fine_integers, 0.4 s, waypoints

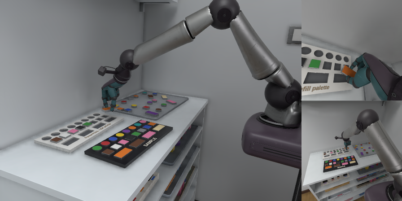R 672 204 61, 0 0 -100, 96 -28 0, 13, tips 15 28 124, 16 66 125, 7 45 63, -10 42 56, -22 42 51. Base. Camera 36 931 362, 50 -83 -27, -85 -53 5
67192,20372,6100,-25074,-18878,31,1272,1533,2798,12405,1593,6616,12517,669,4524,6252,-1043,4196,5614,-2214,4216,5072,0,0,0

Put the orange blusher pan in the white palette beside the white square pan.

63535,38103,5915,-22141,-22301,5,0,1625,3823,12170,1706,5633,12270,672,4444,6305,-1063,4212,5604,-2149,4134,5106,-4,-13,0
